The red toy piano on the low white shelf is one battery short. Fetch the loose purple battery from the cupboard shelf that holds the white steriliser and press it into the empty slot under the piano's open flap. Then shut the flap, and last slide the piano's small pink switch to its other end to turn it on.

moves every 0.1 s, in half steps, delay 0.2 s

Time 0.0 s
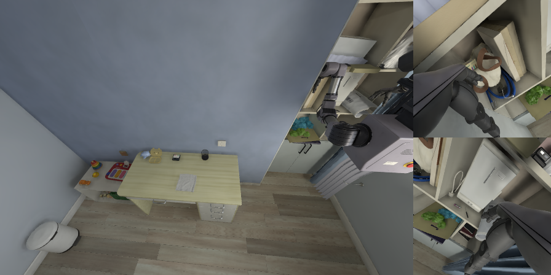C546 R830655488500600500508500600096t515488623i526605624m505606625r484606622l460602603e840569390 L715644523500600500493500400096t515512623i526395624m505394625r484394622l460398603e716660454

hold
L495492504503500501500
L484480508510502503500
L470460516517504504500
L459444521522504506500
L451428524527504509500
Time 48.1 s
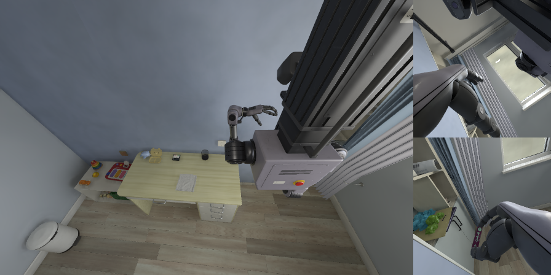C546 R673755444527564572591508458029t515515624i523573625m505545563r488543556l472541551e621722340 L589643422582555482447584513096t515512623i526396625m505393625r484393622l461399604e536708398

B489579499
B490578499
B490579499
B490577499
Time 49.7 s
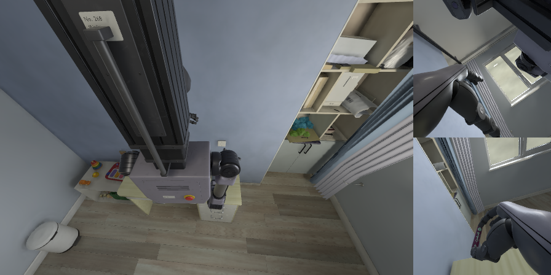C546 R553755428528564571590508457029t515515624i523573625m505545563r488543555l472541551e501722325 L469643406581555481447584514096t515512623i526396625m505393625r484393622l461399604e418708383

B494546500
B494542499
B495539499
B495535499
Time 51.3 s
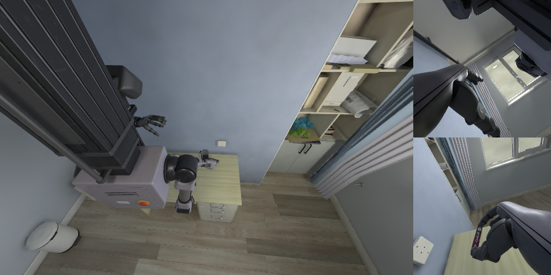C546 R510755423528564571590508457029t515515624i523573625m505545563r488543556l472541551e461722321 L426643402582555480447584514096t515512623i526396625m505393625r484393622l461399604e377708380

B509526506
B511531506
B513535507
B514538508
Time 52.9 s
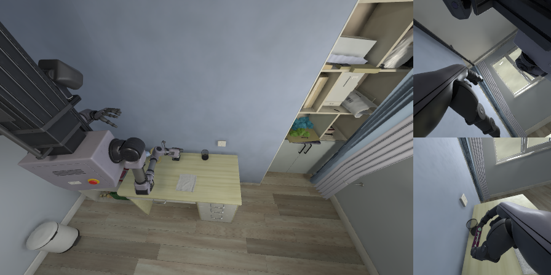C546 R423754458520564574594508467029t515515624i523573625m505545563r488543555l472541551e381722351 L341643427583554490446584508096t515512623i526396625m505393625r484393622l461399604e291708400

B527574516
B527575516
B526574515
B526574515
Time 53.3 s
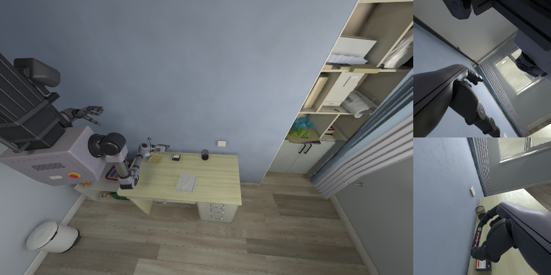C546 R386755469517564575596508472029t515515624i523573625m505545563r488543555l472541551e350722361 L306643435584555493446584506096t515512623i526396625m505393625r484393622l461399604e258708406

B525573515
B526574516
B526573515
B525571515
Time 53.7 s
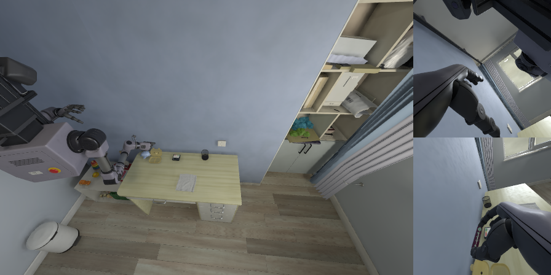C546 R349754478514564575597508476029t515515624i523573625m505545563r488543556l472541551e317722369 L271643440584554497446584503096t515512623i526396625m505393625r484393622l461399604e223708409

B525570515
B524567514
B523566513
B523565513
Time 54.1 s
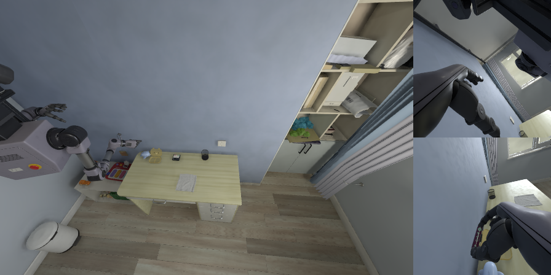C546 R312755485510564576598508480029t515515624i523573625m505545563r488543555l472541551e286722375 L236643445584555501445584501096t515512623i526396625m505393625r484393622l461399604e191708411

B522562513
B521559513
B520556512
B518552511
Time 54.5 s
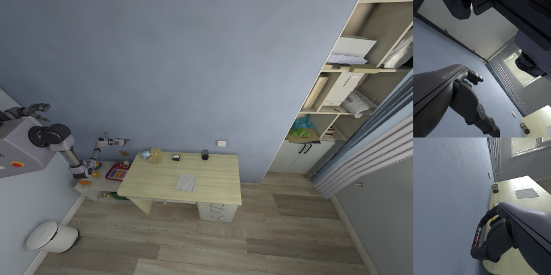C546 R280754491508564576598508484029t515515624i523573625m505545563r488543556l472541551e258722379 L205643447584555504445584499096t515512623i526396625m505393625r484393622l461399604e162708412

B517549510
B516544509
B515540508
B514537508
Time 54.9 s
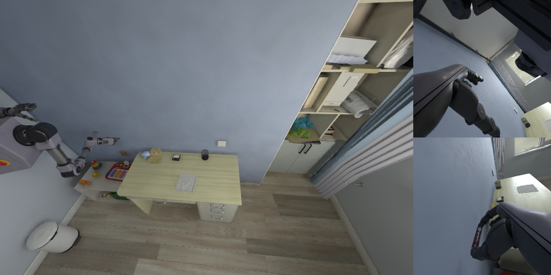C546 R254755494505564576599508487029t515515624i523573625m505545563r488543555l472541551e237722382 L180643448584555506445584497096t515512623i526396625m505393625r484393622l461399604e139708412

B512533507
B510528506
B508523505
B507519504
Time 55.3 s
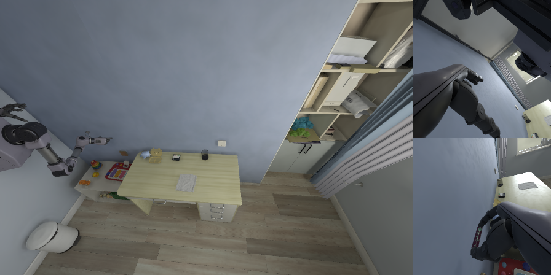C546 R235755496503564577599508489029t515515624i523573625m505545563r488543556l472541551e222722383 L163643448583555508445584496096t515512623i526396625m505393625r484393622l461399604e124708411

B505515503
B504510502
hold
hold
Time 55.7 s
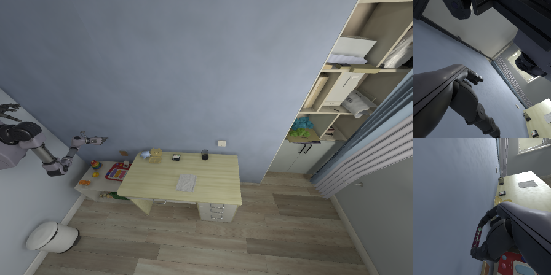C546 R226755497503564577599508490029t515515624i523573625m505545563r488543556l472541551e215722384 L154643448583555509446584495096t515512623i526396625m505393625r484393622l461399604e116708411

hold
hold
hold
hold
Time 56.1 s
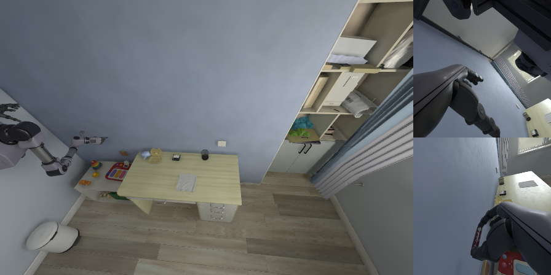C546 R226755497503564577599508490029t515515624i523573625m505545563r488543555l472541551e214722384 L154643448583555509446584495096t515512623i526396625m505393625r484393622l461399604e116708411

hold
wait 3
R500502500 L500502500
R500508500e500508500 L500508500e500508500
R500516500e500516500 L500516500e500516500
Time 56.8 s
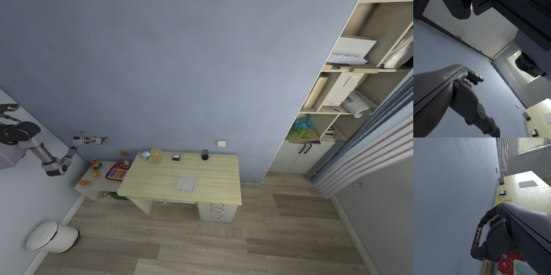C546 R226755497503564577599508490029t515515624i523573625m505545563r488543555l472541551e214722384 L154643449583555509446584495096t515512623i526396625m505393625r484393622l461399604e116708411

R500524500e500526500 L500524500e501524502
R500530500e500532500 L500530500e499532503
R500538500e500540500 L500538500e501538502
R500544500e500544500 L500546500e499544498
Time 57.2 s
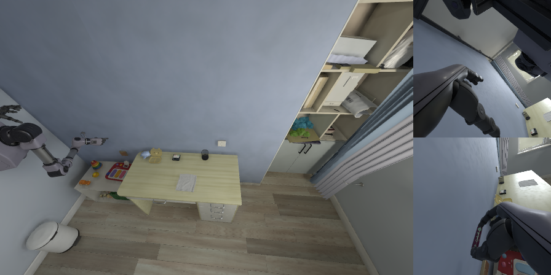C546 R226759497503564577599508490029t515515624i523573625m505545563r488543555l472541551e214727384 L154648449583555509446584495096t515512623i526396625m505393625r484393622l461399604e116713411

R500552500e503544501 L500552500e502548495
R500554500e503544501 L500552500e502548493
R500548500e502542499 L500548500e502546495
R500544500e500544500 L500546500e501544497
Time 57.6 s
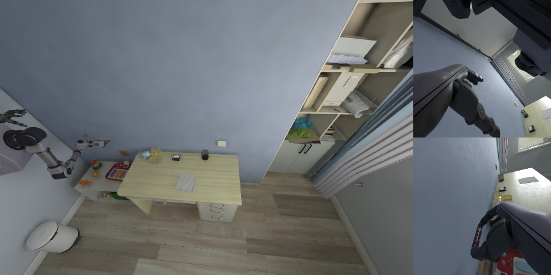C546 R226770497503564577599508490029t515515624i523573625m505545563r488543555l472541551e215736384 L154658449583555509446584495096t515512623i526396625m505393625r484393622l461399604e116723410

R500542500e500544500 L500544500e500544500
R500544500e500544500 L500544500e500544500
R500542500e500544500 L500540500e499542503
R500542500e500544500 L500542500e499542503
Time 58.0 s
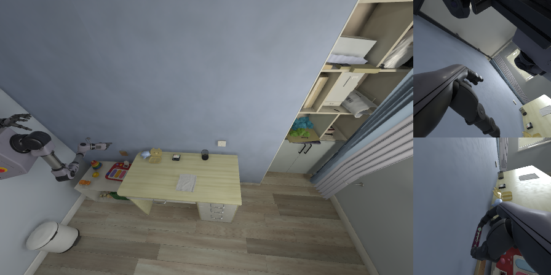C546 R226779497503564577599508490029t515515624i523573625m505545563r488543555l472541551e215745384 L154668449583555509446584495096t515512623i526396625m505393625r484393622l461399604e117732410

R500544500e500544500 L500544500e500544500
R500542500e500544500 L500544500e500544500
R500546500e500544500 L500546500e500546500
R500542500e500544500 L500542500e500544500
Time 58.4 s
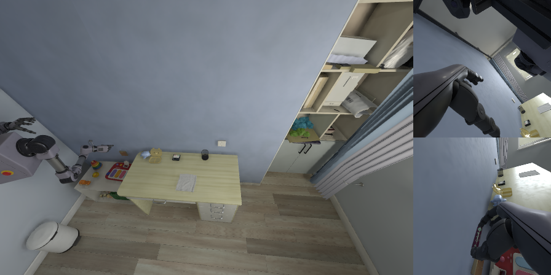C546 R226788497503564577599508490029t515515624i523573625m505545563r488543555l472541551e215754384 L154677449583555509446584495096t515512623i526396625m505393625r484393622l461399604e117741410

R500542500e500544500 L500542500e500542500
R500540500e500542500 L500540500e499542503
R500544500e500544500 L500544500e500544500
R500544500e500544500 L500544500e500544500
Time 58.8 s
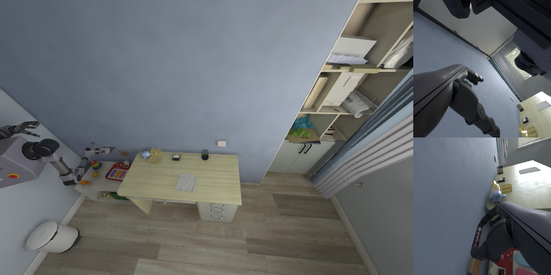C546 R226797497503564577599508490029t515515624i523573625m505545563r488543555l472541551e215763384 L154685449583555509446584495096t515512623i526396625m505393625r484393622l461399604e117750410

R500544500e500544500 L500544500e500544500
R500542500e500544500 L500542500e500542500
R500544500e500544500 L500544500e500544500
R500542500e500544500 L500542500e500542500
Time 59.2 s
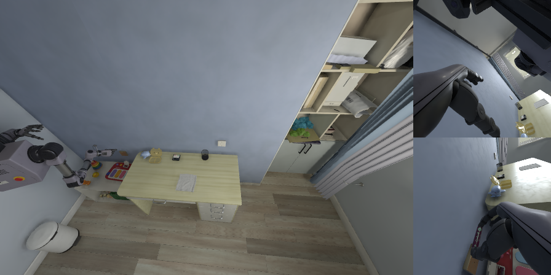C546 R226806497503564577599508490029t515515624i523573625m505545563r488543556l472541551e215772384 L154694449583555509446584495096t515512623i526396625m505393625r484393622l461399604e117759410

R500542500e500542500 L500542500e500542500
R500542500e500542500 L500542500e500542500
R500544500e500544500 L500544500e500544500
R500544500e500544500 L500544500e500544500
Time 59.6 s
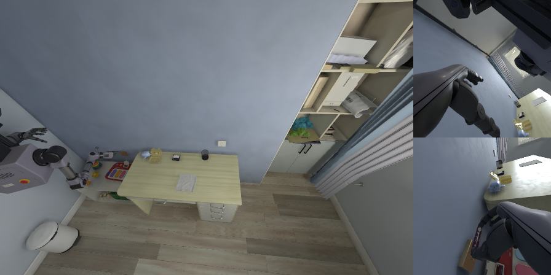C546 R226815497503564577599508490029t515515624i523573625m505545563r488543555l472541551e215781384 L154703449583555509446584495096t515512623i526396625m505393625r484393622l461399604e117768410

R500542500e500544500 L500542500e500542500
R500540500e500542500 L500540500e500542500
R500542500e500542500 L500542500e500542500
R500544500e500544500 L500544500e500544500
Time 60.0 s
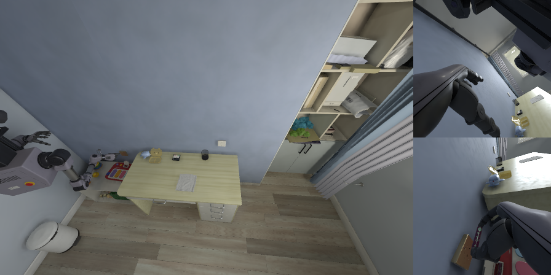C546 R226824497503564577599508490029t515515624i523573625m505545563r488543555l472541551e215790384 L154712449583555509446584495096t515512623i526396625m505393625r484393622l461399604e117777410

R500542500e500544500 L500544500e500544500
R500538500e500542500 L500538500e499540503
R500534500e497542499 L500534500e498538507
R500528500e497538499 L500526500e497532510
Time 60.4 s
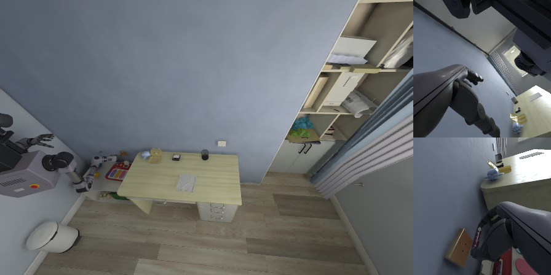C546 R226832497503564577599508490029t515515624i523573625m505545563r488543556l472541551e215799384 L154721449583555509446584495096t515512623i526396625m505393625r484393622l461399604e117786410

R500520500e497526499 L500518500e498522505
Re500512500 L500510500e498510501
hold
R500502500
